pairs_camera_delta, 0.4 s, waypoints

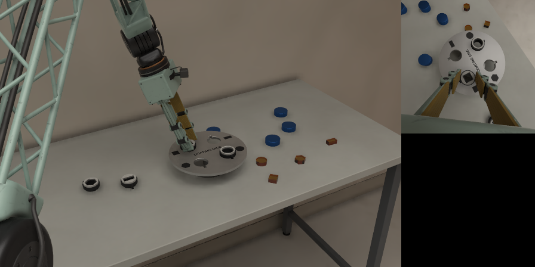R -39 16 1338, 37 82 42, -17 51 -84, 49. Base. Camera 787, -4 -86 -51

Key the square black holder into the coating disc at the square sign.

position x=+0 y=+3 z=+2 rotation rx=+0.0 ry=+0.0 rz=+0.0 grip=+14 | base forward=+0 left=+0 turn_left=+0.0
